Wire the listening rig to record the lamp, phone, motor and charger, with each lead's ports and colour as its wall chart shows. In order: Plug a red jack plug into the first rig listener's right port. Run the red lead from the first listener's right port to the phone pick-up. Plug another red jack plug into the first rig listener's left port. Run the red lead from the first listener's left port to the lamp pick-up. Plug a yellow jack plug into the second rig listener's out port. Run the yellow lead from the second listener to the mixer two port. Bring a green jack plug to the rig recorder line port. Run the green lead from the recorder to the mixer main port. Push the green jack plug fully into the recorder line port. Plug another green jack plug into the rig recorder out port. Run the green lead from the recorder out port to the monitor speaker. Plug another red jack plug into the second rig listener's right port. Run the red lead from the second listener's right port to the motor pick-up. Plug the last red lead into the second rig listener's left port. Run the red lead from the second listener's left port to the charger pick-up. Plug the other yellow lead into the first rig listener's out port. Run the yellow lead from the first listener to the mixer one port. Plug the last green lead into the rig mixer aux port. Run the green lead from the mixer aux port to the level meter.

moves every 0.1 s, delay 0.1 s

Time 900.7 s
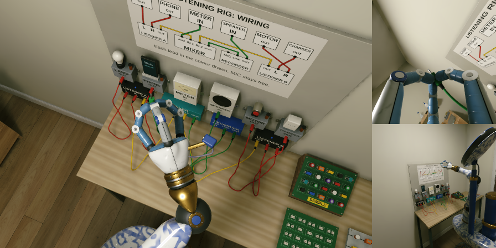C568 R486644321467463587487593535006t500492629i512505633m488504633e448689214

hold
Rt500500501
hold
hold
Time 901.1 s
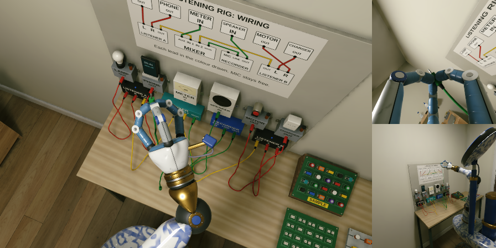C568 R486644321467463587487593535006t500492629i512505633m488504633e448689214

hold
hold
hold
hold
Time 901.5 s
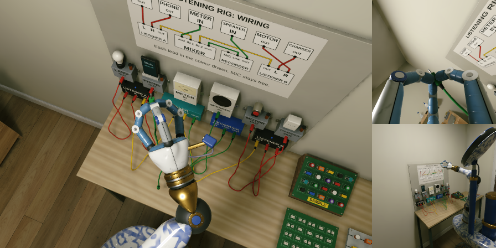C568 R486644321467463587487593535006t500492629i512505633m488504633e448689214

hold
hold
Rm512498492
hold
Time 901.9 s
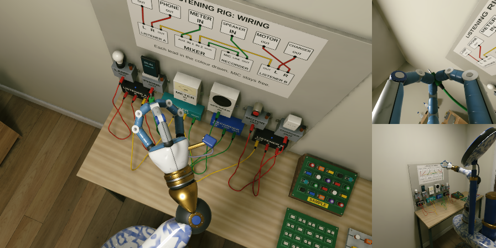C568 R486644321467463587487593535006t500492629i512505633m488504633e448689214

hold
hold
Rm513498491
hold
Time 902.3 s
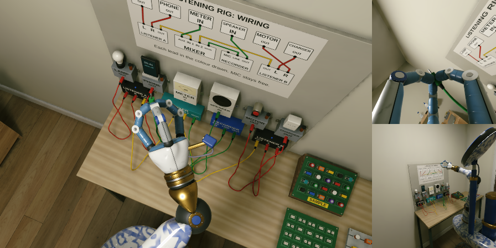C568 R486644321467463587487593535006t500492629i512505633m489504633e448689214

hold
hold
hold
hold
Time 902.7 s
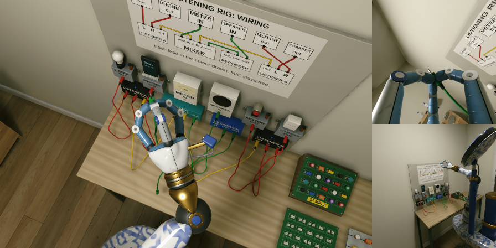C568 R486644321467463587487593535006t500492629i512505633m489504633e448689214

hold
hold
hold
hold
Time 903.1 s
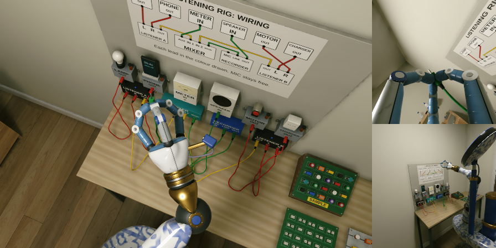C568 R486644321467463587487593535006t500492629i512505633m489504633e448689214

hold
hold
hold
Rt500500502
